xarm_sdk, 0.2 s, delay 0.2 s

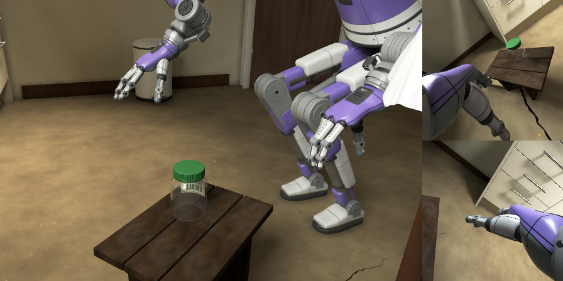R 582 2 452, 0 0 -100, 100 0 0, 65, tips 79 55 103, 25 131 110, 4 138 115, -14 128 112. L 310 363 423, 0 0 -100, -100 0 0, 96, tips 15 12 123, 21 -106 124, 4 -106 125, -13 -107 122. Camera 775 856 715, -35 -85 -40, -93 37 3
right.set_servo_cartesian([581.8, 2.2, 451.6, -180.0, 0.0, 90.0])
right.set_gripper_position(572)
right.move_thumb(79.3, 55.1, 103.5)
right.move_index(24.7, 131.4, 109.6)
right.move_middle(3.8, 138.1, 115.0)
right.move_ring(-14.4, 127.6, 112.4)
left.set_servo_cartesian([310.1, 363.4, 422.5, -180.0, 0.0, -90.0])
left.set_gripper_position(850)
left.move_thumb(15.0, 12.0, 123.1)
left.move_index(21.1, -105.6, 124.2)
left.move_middle(4.0, -106.2, 125.3)
left.move_ring(-12.6, -106.9, 121.5)

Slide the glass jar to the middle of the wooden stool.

right.set_servo_cartesian([581.8, 2.3, 451.6, -180.0, 0.0, 90.0])
right.set_gripper_position(266)
right.move_thumb(57.3, 102.9, 75.0)
right.move_index(26.5, 144.2, 96.5)
right.move_middle(4.6, 151.9, 103.0)
right.move_ring(-17.2, 144.4, 97.4)
